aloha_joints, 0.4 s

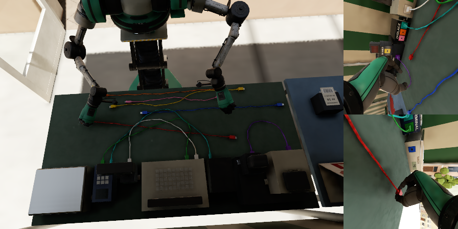R joints 27 39 -34 101 -7 -86 23, 526 -353 40, -6 -65 -76, 100 -8 0, 6, tips 15 32 124, 16 62 125, 6 45 64, -10 42 57, -22 42 52. L joints 68 75 -78 107 25 -63 30, 537 445 117, 10 63 -77, -99 14 -1, 18, tips 15 -24 124, 15 -70 125, 7 -43 74, -10 -40 66, -21 -39 59. Torso joints 288. Base. Camera 947 126 1099, -37 1 -93, 7 100 -2
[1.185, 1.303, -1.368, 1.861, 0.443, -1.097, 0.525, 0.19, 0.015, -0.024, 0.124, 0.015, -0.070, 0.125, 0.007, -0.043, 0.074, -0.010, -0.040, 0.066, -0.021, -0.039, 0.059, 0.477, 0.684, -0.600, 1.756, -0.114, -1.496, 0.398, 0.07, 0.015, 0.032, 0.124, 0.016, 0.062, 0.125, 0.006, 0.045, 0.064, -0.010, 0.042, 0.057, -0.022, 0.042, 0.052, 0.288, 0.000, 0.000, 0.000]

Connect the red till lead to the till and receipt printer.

[1.185, 1.303, -1.368, 1.861, 0.443, -1.097, 0.525, 0.19, 0.015, -0.023, 0.124, 0.015, -0.070, 0.126, 0.007, -0.043, 0.075, -0.010, -0.041, 0.065, -0.021, -0.039, 0.060, 0.463, 0.706, -0.584, 1.764, -0.101, -1.484, 0.395, 0.00, 0.016, 0.039, 0.123, 0.017, 0.055, 0.123, 0.006, 0.045, 0.064, -0.010, 0.042, 0.057, -0.022, 0.042, 0.051, 0.288, 0.000, 0.000, 0.000]
